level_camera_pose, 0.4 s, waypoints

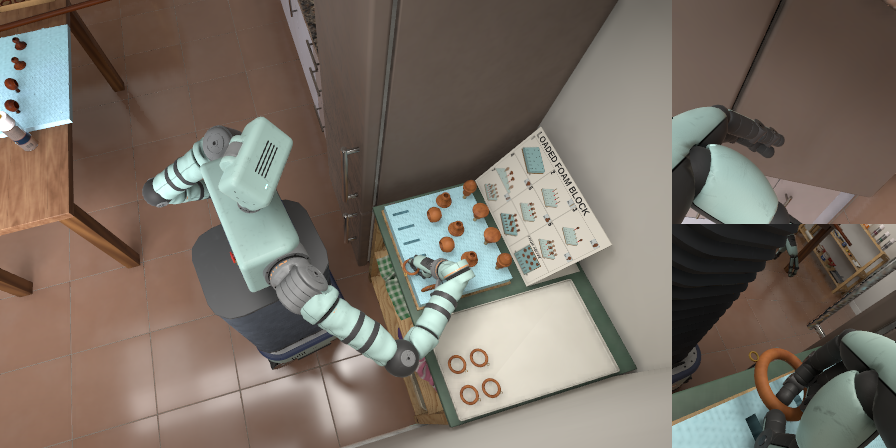R 216 1313 436, -5 100 2, -68 -5 73, 1, tips 15 28 91, 16 46 92, 5 37 57. L -353 1523 873, 3 94 33, -92 16 -36, 81, tips 13 10 103, 18 -89 104, 3 -90 105. Base. Camera 2216, -3 91 42, 100 3 0
R554828359495600502432495573001t500500500i500500500m500500500 L412881468503594533408516464081t500500500i500500500m500500500 B500500500

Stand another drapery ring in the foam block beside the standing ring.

R554834359493600504432492573000t500503498i501498498
